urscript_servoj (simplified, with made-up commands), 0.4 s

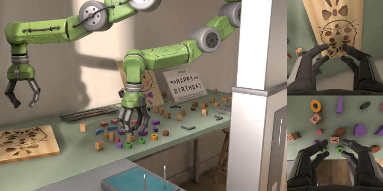R joints -67 9 35 39 148 99 -47, 270 234 813, 3 0 -100, -10 -100 0, 34, tips 18 -25 146, 18 25 147, -18 25 147, -18 -25 147. L joints 31 46 11 30 148 104 -9, 583 500 912, 0 0 -100, 58 82 0, 34, tips 18 25 147, 18 -25 146, -18 -25 146, -18 25 146. Torso joints 816. Base. Camera -451 948 1170, 67 -71 -22, -73 -68 0
right: servoj([-1.1763, 0.1537, 0.6102, 0.6798, 2.5823, 1.7195, -0.8172])
right: rq_move(187)
right: set_thumb([0.018, -0.025, 0.146])
right: set_index([0.018, 0.025, 0.147])
right: set_middle([-0.018, 0.025, 0.147])
right: set_ring([-0.018, -0.025, 0.147])
left: servoj([0.5421, 0.8020, 0.1844, 0.5165, 2.5784, 1.8094, -0.1532])
left: rq_move(187)
left: set_thumb([0.018, 0.025, 0.147])
left: set_index([0.018, -0.025, 0.146])
left: set_middle([-0.018, -0.025, 0.146])
left: set_ring([-0.018, 0.025, 0.146])
set_torso([0.816])
set_base([0.000, 0.000, 0.0000])

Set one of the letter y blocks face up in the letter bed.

right: servoj([-1.1768, 0.1811, 0.5658, 0.6614, 2.6014, 1.6755, -0.7790])
right: set_thumb([0.018, -0.026, 0.147])
right: set_index([0.018, 0.024, 0.146])
right: set_middle([-0.018, 0.024, 0.146])
right: set_ring([-0.018, -0.024, 0.146])
left: servoj([0.5416, 0.8044, 0.1815, 0.5148, 2.5797, 1.8071, -0.1518])
left: set_thumb([0.018, 0.026, 0.147])
